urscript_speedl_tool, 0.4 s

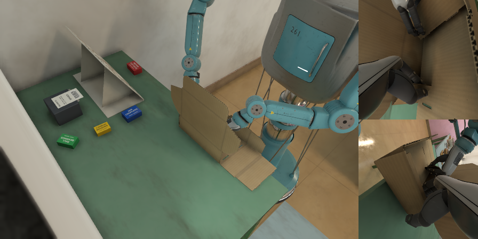R 48 806 748, -45 85 -27, 62 8 -78, 52, tips 15 15 124, 21 86 125, 4 79 125. L 169 824 602, -5 94 -35, 100 2 -10, 0, tips 15 -30 123, 20 -41 122, 3 -43 123. Base. Camera 849, 1 74 67, 100 -2 0

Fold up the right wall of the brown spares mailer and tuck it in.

speedl(in_tool([0.004, -0.009, 0.007, 0.10, 0.00, -0.05]), a=5) # right
rq_move(129) # right
set_thumb([0.000, 0.009, 0.000]) # right
set_index([0.000, 0.000, 0.000]) # right
set_middle([0.002, 0.010, 0.000]) # right
speedl(in_tool([0.000, 0.000, 0.000, 0.00, 0.00, 0.00]), a=5) # left
rq_move(255) # left
set_thumb([0.000, 0.000, 0.000]) # left
set_index([0.000, 0.002, -0.002]) # left
set_middle([0.000, 0.000, 0.000]) # left
set_base([0.000, 0.000, 0.000])
